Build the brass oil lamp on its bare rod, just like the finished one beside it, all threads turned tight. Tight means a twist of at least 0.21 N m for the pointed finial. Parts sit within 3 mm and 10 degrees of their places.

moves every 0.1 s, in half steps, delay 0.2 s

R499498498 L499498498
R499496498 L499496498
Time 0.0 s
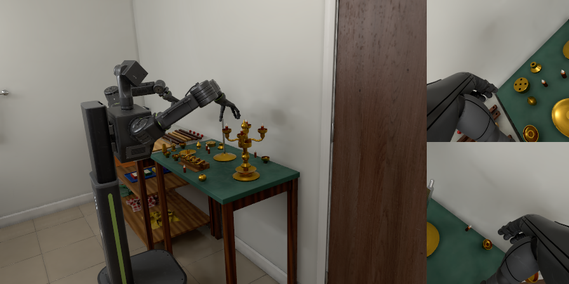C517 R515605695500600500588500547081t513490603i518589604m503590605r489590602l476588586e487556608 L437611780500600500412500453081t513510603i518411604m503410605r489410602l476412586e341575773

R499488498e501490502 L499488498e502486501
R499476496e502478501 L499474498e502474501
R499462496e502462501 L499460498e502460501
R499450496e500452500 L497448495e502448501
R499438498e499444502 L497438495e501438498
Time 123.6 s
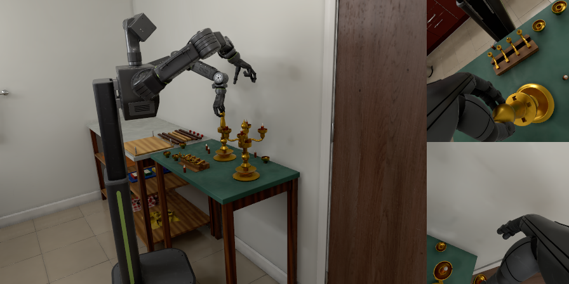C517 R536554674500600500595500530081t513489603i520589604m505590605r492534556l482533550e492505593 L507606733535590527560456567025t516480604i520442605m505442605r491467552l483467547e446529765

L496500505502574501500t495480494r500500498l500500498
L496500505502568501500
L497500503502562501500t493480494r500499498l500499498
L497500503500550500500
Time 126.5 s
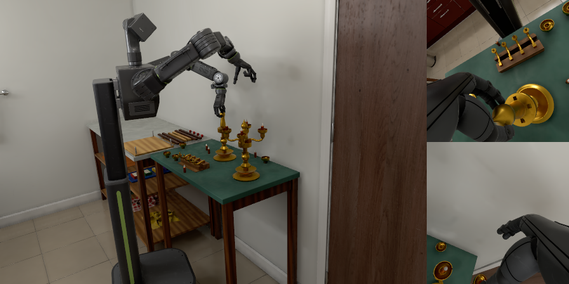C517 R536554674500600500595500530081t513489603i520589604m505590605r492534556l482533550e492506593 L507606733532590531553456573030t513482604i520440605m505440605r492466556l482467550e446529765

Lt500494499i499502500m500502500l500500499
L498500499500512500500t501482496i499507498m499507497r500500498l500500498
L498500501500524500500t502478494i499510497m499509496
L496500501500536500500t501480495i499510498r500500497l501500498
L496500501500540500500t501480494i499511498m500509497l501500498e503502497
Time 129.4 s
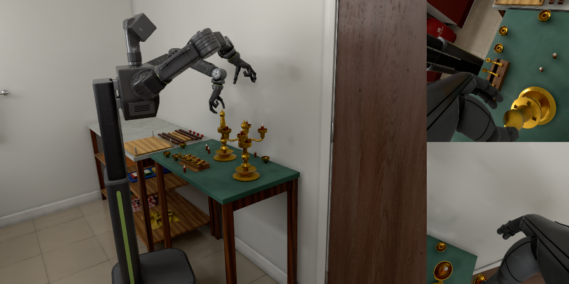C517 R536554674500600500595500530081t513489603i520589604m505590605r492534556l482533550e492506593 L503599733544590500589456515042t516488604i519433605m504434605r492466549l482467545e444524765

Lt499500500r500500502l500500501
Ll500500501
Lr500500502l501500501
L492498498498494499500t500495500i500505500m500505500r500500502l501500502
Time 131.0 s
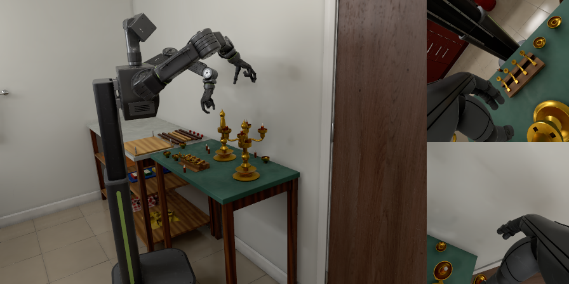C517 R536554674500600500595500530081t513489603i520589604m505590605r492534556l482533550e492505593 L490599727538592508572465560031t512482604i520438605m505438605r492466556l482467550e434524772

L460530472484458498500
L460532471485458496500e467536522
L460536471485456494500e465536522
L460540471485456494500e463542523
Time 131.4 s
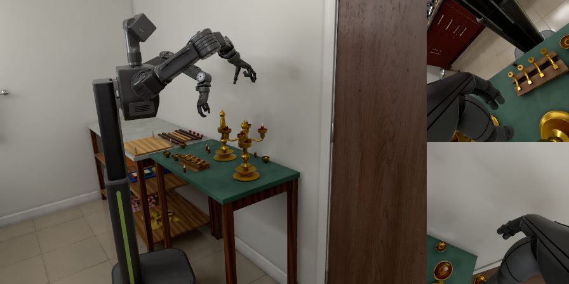C517 R536554674500600500595500530081t513489603i520589604m505590605r492534556l482533550e492506593 L485602723537592509556470577032t512482604i520438605m505438605r492466556l482467550e428529777

L460544471484456491500e464546519
L460546471484458491500e461548521
L460550472484458489500e462554517
L459554474486458490500e465556515
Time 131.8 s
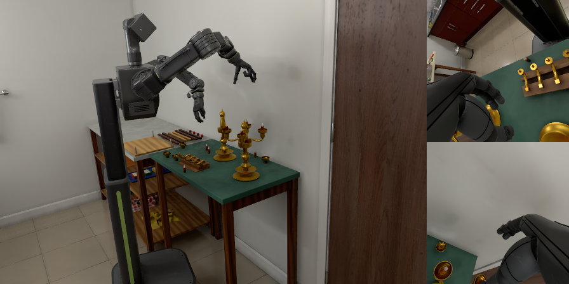C517 R536554674500600500595500530081t513489603i520589604m505590605r492534556l482533550e492506593 L478610718538592511531476592032t512482604i520438605m505438605r492466556l482467550e421535781

Re501500502 L459558474487458488500e466560511
L461560477487458488500
L460564479487458486500
L462566481489458487500
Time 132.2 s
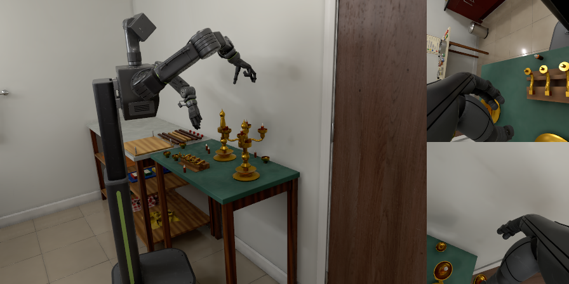C517 R536554674500600500595500530081t513489603i520589604m505590605r492534556l482533550e492505593 L472619714540591513506483598032t512482604i520438605m505438605r492466556l482467550e415544783

L461572485492456485500
L461574489492456485500
L462580494492456483500
L463582498494456484500
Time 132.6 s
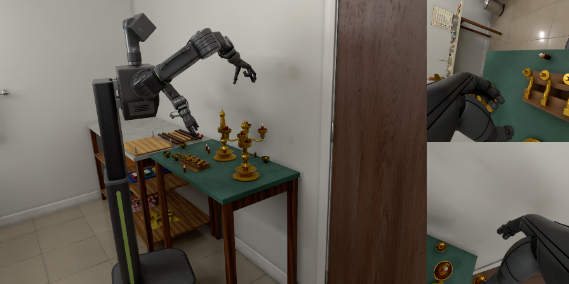C517 R536554674500600500595500530081t513489603i520589604m505590605r492534556l482533550e492505593 L467629712542589517485489598032t512482604i520438605m505438605r492466556l482467550e408557784

L462586502496456484500
L465580505496460484500
L469570506497466487500
L478550504498476491500
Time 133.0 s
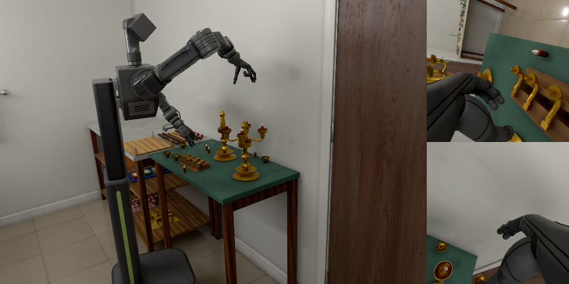C517 R536554674500600500595500530081t513489603i520589604m505590605r492534556l482533550e492505593 L460644711544586525457496590032t512482604i520438605m505438605r492466556l482467550e400571781

L487528503
hold
L498502499501498498500
hold
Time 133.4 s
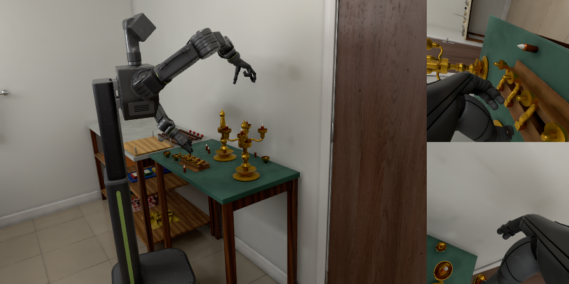C517 R536554674500600500595500530081t513489603i520589604m505590605r492534556l482533550e492505593 L456653713545584531443500582032t512482604i520438605m505438605r492466556l482467550e396579777

hold
hold
L507516504t500498500i500502500m500502500
L516530511t500496500i500504500m500505500
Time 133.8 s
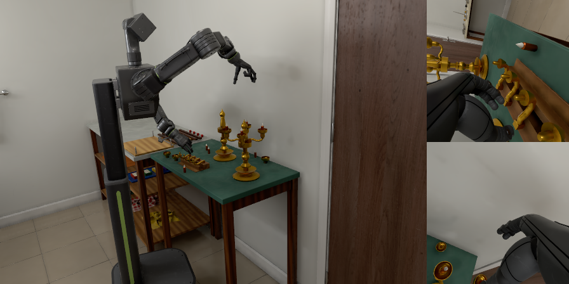C517 R536554674500600500595500530081t513489603i520589604m505590605r492534556l482533550e492506593 L456654713545584532442500582032t512482604i520438605m505438605r492466556l482467550e395580777

L521542514e518512495
L523542515t500497500i500504500m500505500
L519536514t500497500i500504500m500505500
L514526510i500504500m500505500
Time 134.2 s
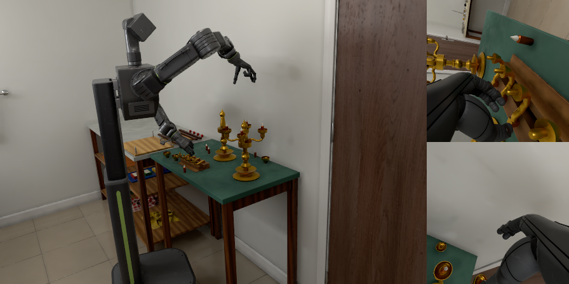C517 R536554674500600500595500530081t513489603i520589604m505590605r492534556l482533550e492506593 L458658714545584532442500582025t512479604i520441605m505442605r492466556l482467550e396581777

L507516506t500497500i500504500m500505500
Lt500497500i500504500m500505500
Lt500497500i500504500m500505500
Lt500497500i500504500m500505500
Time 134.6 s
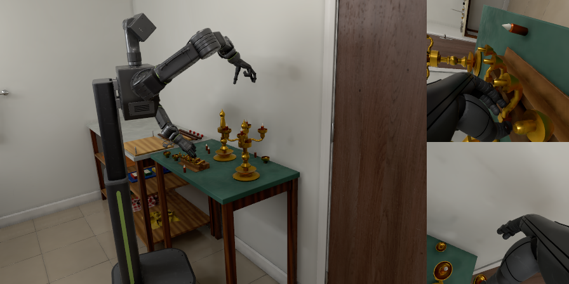C517 R536554674500600500595500530081t513489603i520589604m505590605r492534556l482533550e492506593 L461663716545584532442500582016t513476604i520447605m505449605r492466556l482467550e398583776

Lt500497500i500504500m500499500
Lt500497500i500504500m500499499
Lt500501500i500504500
Lt500499500i500501500m500502500
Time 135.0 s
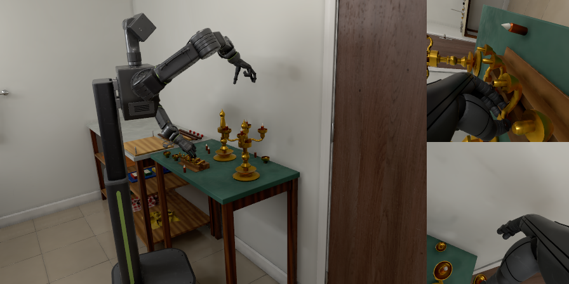C517 R536554674500600500595500530081t513489603i520589604m505590605r492534556l482533550e492506593 L461663716545584532442500582010t513473604i520451605m505450606r492466556l482467550e398583775

Lt501493498i499503499m500505499r500500499l500500499
Lt501487496i498505497m499507497r500500497l501500498
Lt501487496i498506498m499507497
Lt501490497i499505498m499506497l501500498
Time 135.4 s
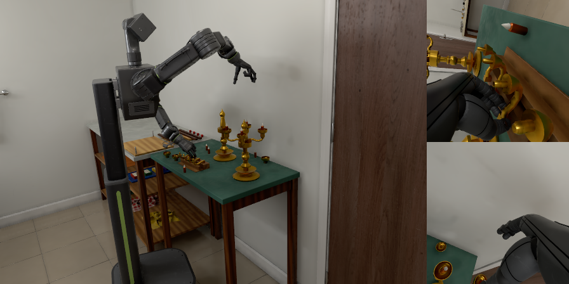C517 R536554674500600500595500530081t513489603i520589604m505590605r492534556l482533550e492506593 L461663716545584532442500582008t513472604i520452605m506451605r492466555l482467550e398583776

Lr500500498l501500498
Lr500500498
Lr500500498l500500498
hold
Lt500491497m500505498r500500498l500500498
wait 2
L499496498r500499498l500499499
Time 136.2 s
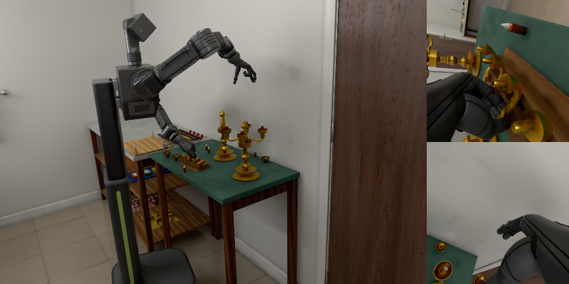C517 R536554674500600500595500530081t513489603i520589604m505590605r492534556l482533550e492506593 L461663716545584532442500582007t513472604i520453605m505451605r492467550l482467545e398583776

L499490498
L498470499
L501452498
L512442495i499504498r500499499l500499499
L530440489t500490496m500506497
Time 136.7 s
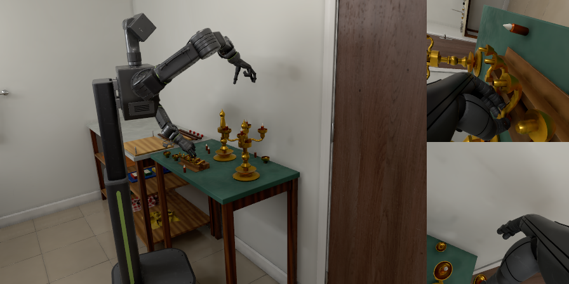C517 R536554674500600500595500530081t513489603i520589604m505590605r492534556l482533550e492506593 L461662716545584532442500582007t512472604i520453605m505452605r492466548l482466544e398582776

L562446479499502502500t500488496i499505498
L591450471501504502500t501487496i499507498m500507497r499499499
L611454464501504504500t501486496e604496485
L620454462t500486495e614492477
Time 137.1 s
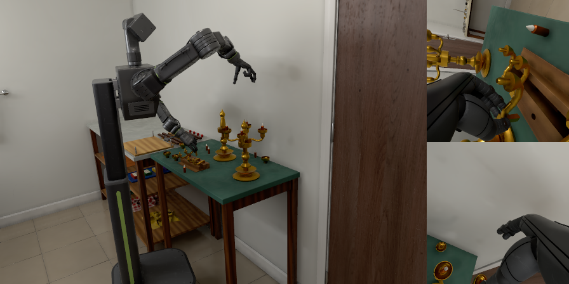C517 R536554674500600500595500530081t513489603i520589604m505590605r492534556l482533550e492506593 L465653715545584531443500582007t512472604i519452605m505452605r492465547l482465543e401579778

L623454461501504504500
L623454459
L623454461501504502500
L618456462501504502500
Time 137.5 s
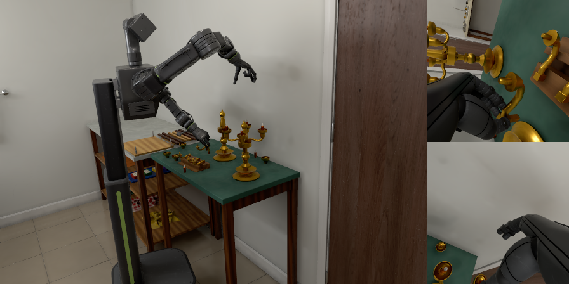C517 R536554674500600500595500530081t513489603i520589604m505590605r492534556l482533550e492506593 L485646710543585531444498583007t512471604i520453605m505452605r491464547l482465543e418578775

L602460468
L580468472499502502500
L550478483
hold
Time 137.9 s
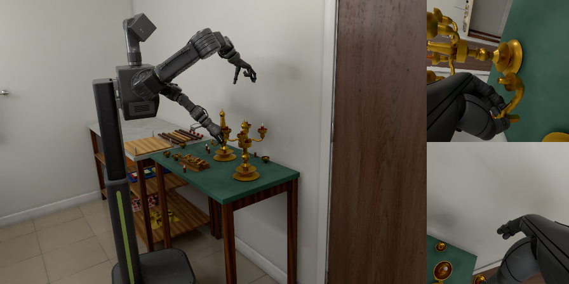C517 R536554674500600500595500530081t513489603i520589604m505590605r492534556l482533550e492505593 L505639704542585531446496584007t512471604i520453605m505452605r491464547l482465543e435574768

hold
hold
hold
hold
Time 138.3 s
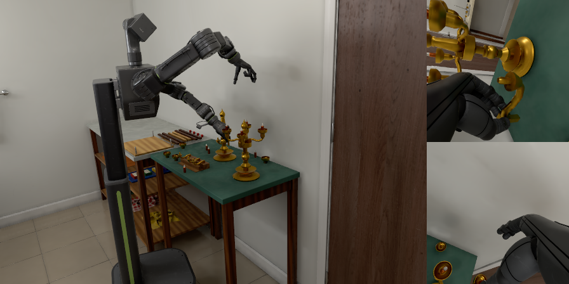C517 R536554673500600500595500530081t513489603i520589604m505590605r492534556l482533550e492505593 L511636701542586530446496584007t512471604i520453605m505452605r491464547l482465543e440573766

hold
L498498499
R496488499e503494503 L498488499e506482500
R496472499e503478503 L498472499e506466500
R496454499e501460502 L498452499e504450499
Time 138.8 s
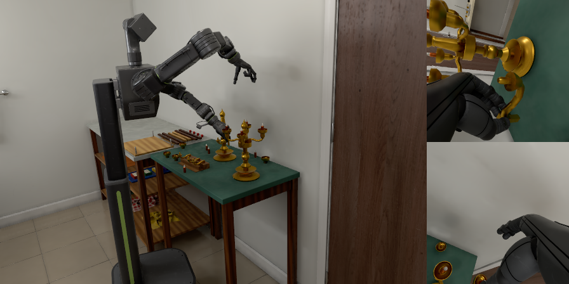C517 R536554674500600500595500530081t513489603i520589604m505590605r492534556l482533550e492506593 L511636702542586530446496584007t512471604i520453605m505452605r491464547l482465543e440573766

R496440499e501448502 L496440499e504442501
R496434499e499444504 L496434499e502438501
R498438499e501446502 L496440499e502442501
R498444499e501448502 L498444499e502446499
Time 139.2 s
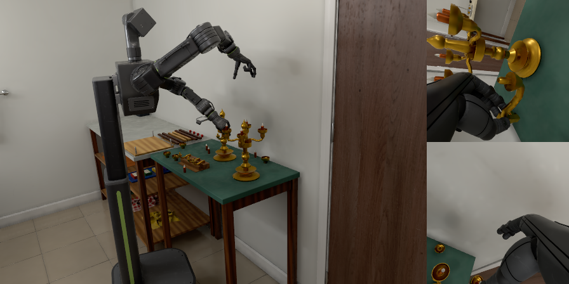C517 R536547674500600500595500530081t513489603i520589604m505590605r492534556l482533550e492500593 L511629702542585530446497584007t512471604i520453605m505452605r491464547l482465543e440566766

R498456499e503452503 L498454499e501452496
R499470498e504464501 L499470498e501464496
Le501482496
hold
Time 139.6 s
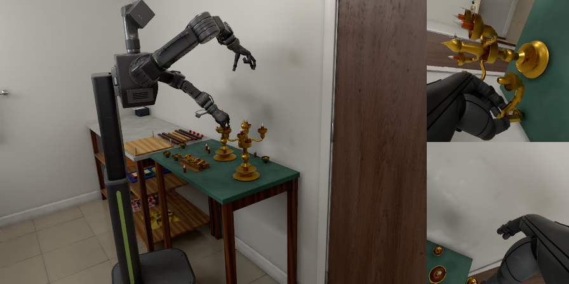C517 R536538674500600500595500530081t513489603i520589604m505590605r492534556l482533550e492491593 L511620702542585530446497584007t512471604i520453605m505452605r491464547l482465543e440557766

R496498499
hold
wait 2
B498501500
B493506500
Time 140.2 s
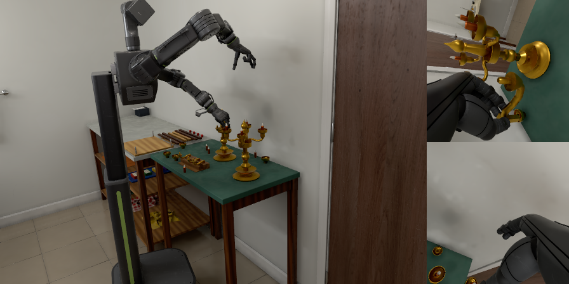C517 R536537674500600500595500530081t513489603i520589604m505590605r492534556l482533550e492488593 L511619701542586530446497584007t512471604i520453605m505452605r491464547l482465543e440555765

B484514500
B474522499
B465529499
Lm499508496 B458535500
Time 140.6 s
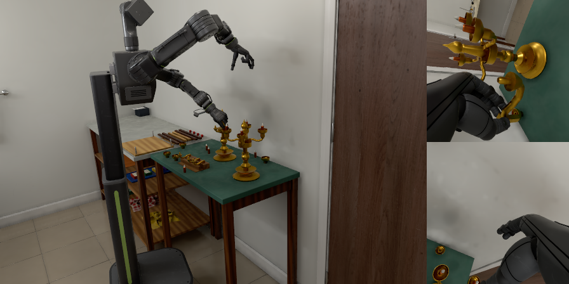C517 R532538675499600500595501530081t513489603i520589604m505590605r492534556l482533550e488488594 L507620703542586531446496584007t512471604i520453605m505452605r491464547l482465543e437555767

B453539500
L498498501 B451541499
B451541499
B454539499
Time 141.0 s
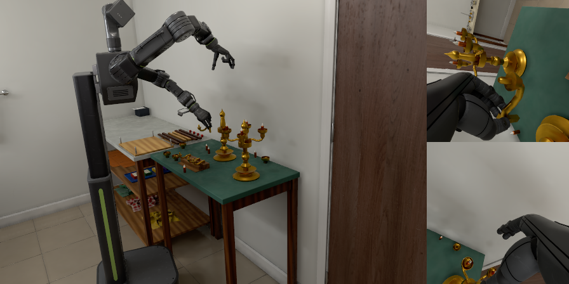C517 R507536685500600500595500530081t513489603i520589604m505590605r492534556l482533550e467488602 L483619713542585530446497584007t512471604i520453605m505452605r491464547l482465543e416555776

B458536499
B463531499
B470525500
B480517500
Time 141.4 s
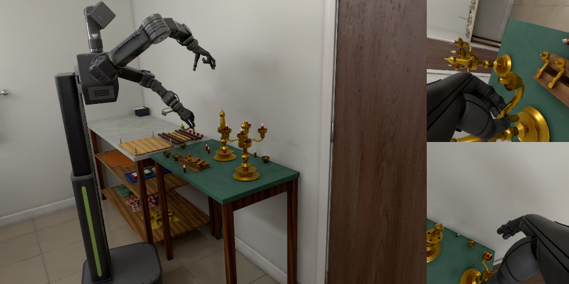C517 R484537694500600500595500530081t513489603i520589604m505590605r492534556l482533550e443488613 L460619722542585530447497585007t512471604i520453605m505452605r491464547l482465543e392554785

B490509500
hold
hold
hold
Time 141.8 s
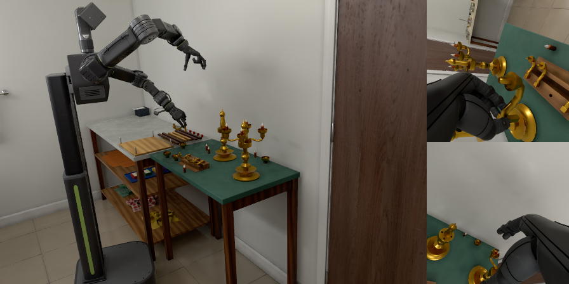C517 R475536698500600500595500530081t513489603i520589604m505590605r492534556l482533550e432489617 L450619726543585530447497585007t512471604i520453605m505452605r491464547l482465543e381554790

hold
hold
hold
hold
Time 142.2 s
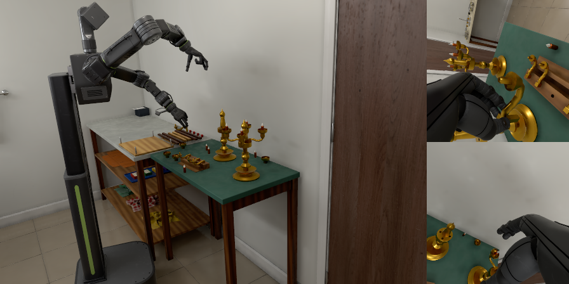C517 R477537697500600500595500530081t513489603i520589604m505590605r492534556l482533550e432488617 L452619726542586530447496585007t512471604i520453605m505452605r491464547l482465543e381554790

hold
hold
hold
hold
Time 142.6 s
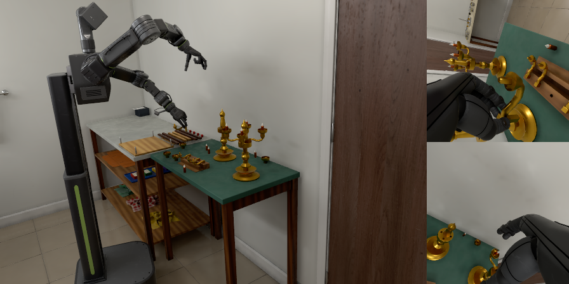C517 R476537698500600500595500530081t513489603i520589604m505590605r492534556l482533550e432488617 L451619726542586530447497585007t512471604i520453605m505452605r491464547l482465543e381554790

hold
L520494501499500502500
L549492503499502502500
L582488504499504504500
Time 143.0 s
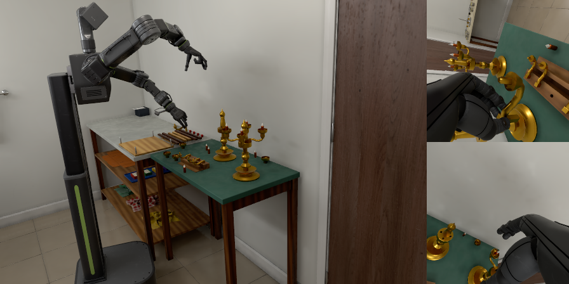C517 R476537698500600500595500530081t513489603i520589604m505590605r492534556l482533550e432488617 L451619726542586530447496585007t512471604i520453605m505452605r491464547l482465543e381554790

L603484503498504506500
L617480503498504506500
L622478502498504506500
L623476505499504504500
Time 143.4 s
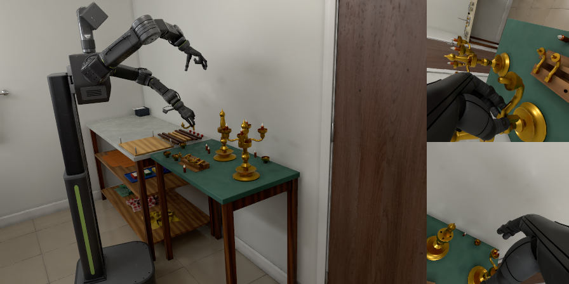C517 R476537698500600500595500530081t513489603i520589604m505590605r492534556l482533550e432488617 L465618727540587529449495586007t512471604i520453605m505452605r491464547l482465543e388551786

L623474505499504502500t499487496m500507497
L621472506
L611476505498502499500
L581494501
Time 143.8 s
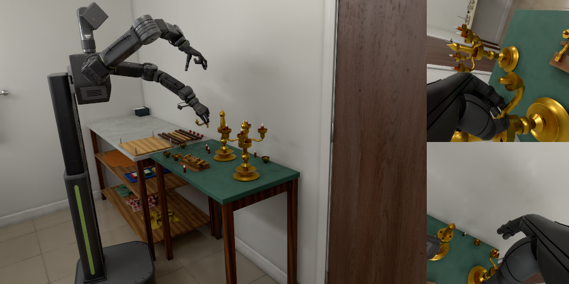C517 R476537698500600500595500530081t513489603i520589604m505590605r492534556l482533550e432488617 L486615728538588528451494587007t512472604i520453605m505452605r491464547l482465543e400543774

L546516500498502499500
L518520501
hold
hold
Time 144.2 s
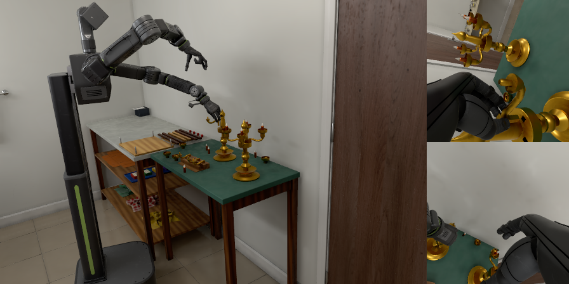C517 R476537697500600500595500530081t513489603i520589604m505590605r492534556l482533550e432488617 L500614728538589526452495587007t511472604i520453605m505452605r491464547l482465543e406547760

hold
hold
hold
L494498498
L494498498
